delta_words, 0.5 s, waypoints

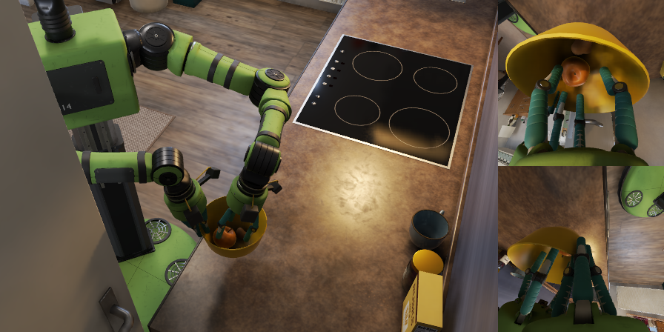R -111 959 665, 24 97 0, -97 24 10, 7. L -39 961 665, -29 95 -12, 88 22 -43, 64. Camera 1095, 0 74 67, 100 0 0

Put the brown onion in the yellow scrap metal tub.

R up 1 tipaway 0 close 7 L right 53 up 73 away 43 tipnear 1 ccw 1 tipright 3 close 6
